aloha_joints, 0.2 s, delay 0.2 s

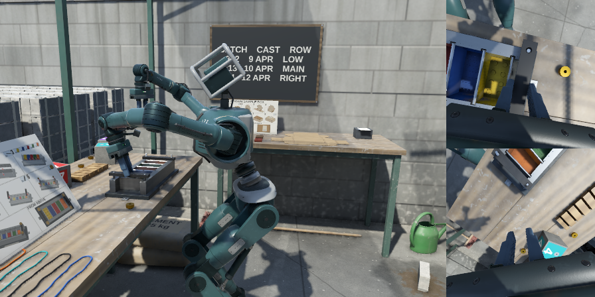R joints 133 52 -100 96 -60 111 -80, 403 -269 280, 0 0 -100, 79 62 -1, 20. L joints 114 31 -112 91 -58 96 36, 427 161 98, -32 10 -94, 31 95 0, 26. Torso joints 257. Base. Camera 256 1485 475, -15 -97 -21, -99 15 2
[1.984, 0.536, -1.960, 1.585, -1.010, 1.682, 0.633, 0.23, 2.320, 0.905, -1.737, 1.676, -1.054, 1.945, -1.405, 0.19, 0.257, 0.000, 0.000, 0.000]

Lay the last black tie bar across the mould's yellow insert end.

[1.972, 0.536, -1.963, 1.586, -1.018, 1.672, 0.632, 0.00, 2.319, 0.904, -1.738, 1.675, -1.054, 1.945, -1.405, 0.19, 0.257, 0.000, 0.000, 0.000]
